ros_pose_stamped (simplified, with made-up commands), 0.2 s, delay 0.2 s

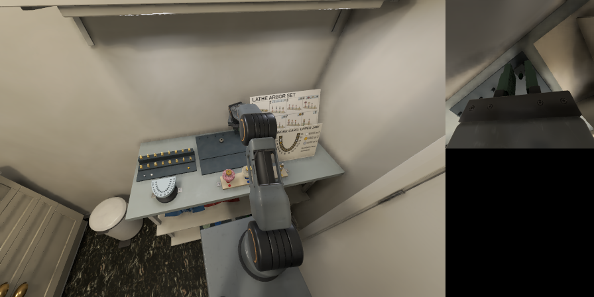R 697 -115 55, 34 -19 -92, -48 -88 1, 20. Base. Camera 16 147 664, 65 -16 -75, -24 -97 0
pose: {position: {x: 0.6972, y: -0.1153, z: 0.0552}, orientation: {x: 0.949, y: -0.242, z: 0.193, w: 0.053}}
gripper: {position: 0.0203}
base: {forward: 0.0000, left: 0.0000, turn_left: 0.000}

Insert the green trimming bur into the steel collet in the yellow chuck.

pose: {position: {x: 0.6970, y: -0.1153, z: 0.0553}, orientation: {x: 0.949, y: -0.242, z: 0.193, w: 0.053}}
gripper: {position: 0.0001}
